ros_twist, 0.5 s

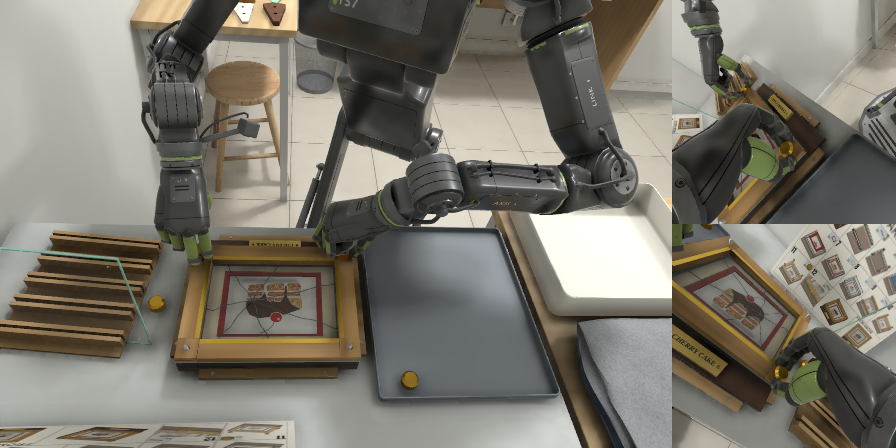R 466 -123 856, -1 -1 -100, 85 53 -2, 17, tips 16 31 124, 23 63 125, 6 64 125, -10 40 64, -21 39 58. L 366 86 857, 0 0 -100, -16 99 0, 18, tips 15 -32 124, 23 -65 125, 6 -65 125, -10 -41 65, -21 -39 58. Base. Camera 828 210 1452, -64 -20 -75, -39 92 9

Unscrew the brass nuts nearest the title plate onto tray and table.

right_twist: {linear: {x: 0.002, y: -0.002, z: 0.000}, angular: {x: 0.03, y: 0.00, z: 2.13}}
right_gripper: {position: 0.002}
right_thumb: {thumb_x: 0.000, thumb_y: 0.006, thumb_z: -0.003}
right_index: {index_x: -0.001, index_y: -0.006, index_z: -0.002}
right_middle: {middle_x: 0.000, middle_y: -0.005, middle_z: -0.003}
right_ring: {ring_x: 0.000, ring_y: 0.000, ring_z: -0.008}
right_little: {little_x: 0.000, little_y: 0.000, little_z: -0.005}
left_twist: {linear: {x: 0.000, y: -0.002, z: -0.003}, angular: {x: -0.01, y: 0.01, z: 2.12}}
left_gripper: {position: 0.002}
left_thumb: {thumb_x: 0.000, thumb_y: -0.007, thumb_z: -0.002}
left_index: {index_x: -0.001, index_y: 0.006, index_z: -0.002}
left_middle: {middle_x: 0.000, middle_y: 0.006, middle_z: -0.002}
left_ring: {ring_x: 0.000, ring_y: 0.001, ring_z: -0.008}
left_little: {little_x: 0.000, little_y: 0.000, little_z: -0.005}
cmd_vel: {linear: {x: 0.000, y: 0.000}, angular: {z: 0.000}}
